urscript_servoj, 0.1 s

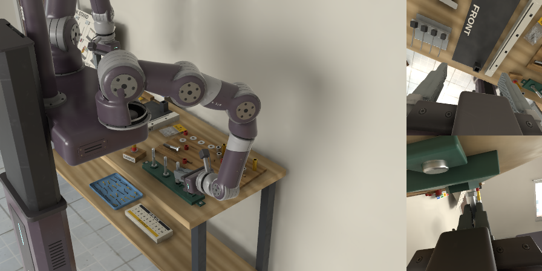R joints 22 103 0 91 -111 -67 166, 294 -76 812, -7 96 -29, -100 -7 1, 9. L joints 42 30 26 106 0 18 -23, 318 422 983, 0 0 -100, 34 -94 0, 94. Torso joints 832. Base. Camera -435 -1180 1749, 51 69 -52, 80 -60 0
servoj([0.3874, 1.8046, 0.0004, 1.5872, -1.9434, -1.1772, 2.9055]) # right
rq_move(231) # right
servoj([0.7371, 0.5213, 0.4537, 1.8503, 0.0065, 0.3177, -0.4006]) # left
rq_move(0) # left
set_torso([0.832])
set_base([0.000, 0.000, 0.0000])

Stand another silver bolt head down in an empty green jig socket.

servoj([0.3875, 1.8173, -0.0021, 1.5713, -1.9450, -1.1790, 2.9111]) # right
rq_move(255) # right
